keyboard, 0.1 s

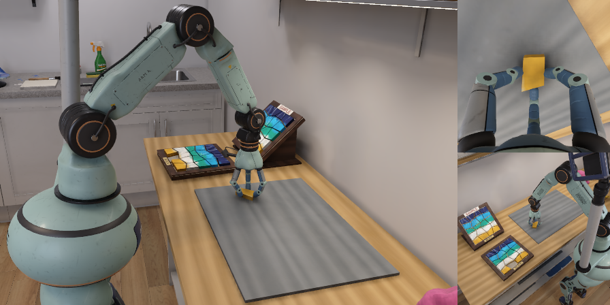R 72 622 1268, 0 100 -1, 88 0 48, 39, tips 0 -28 147, 22 15 146, -23 14 146. Base. Camera 654, 1 36 93, 100 -1 0

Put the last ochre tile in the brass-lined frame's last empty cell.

> a3 r8 w4 q1 x15
